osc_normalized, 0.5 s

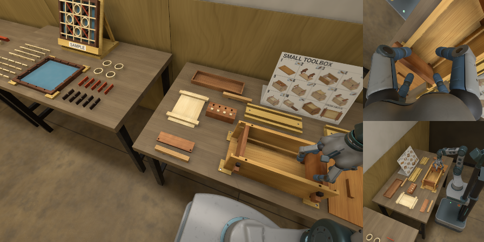R 391 -180 987, 1 0 -100, 100 0 1, 84, tips 0 -51 157, 52 0 157, 0 51 157, -52 0 158. Base. Head 22 54. Camera 8 190 1544, 54 22 -81, 37 -93 0

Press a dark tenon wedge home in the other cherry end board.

[-0.445, 0.001, -0.209, 0.000, 0.000, 0.000, -0.04, 0.000, 0.000, 0.000, 0.000, 0.000, 0.000, 0.000, 0.000, 0.000, 0.000, 0.000, 0.000, 0.000, 0.000, 0.000, 0.000, 0.000]
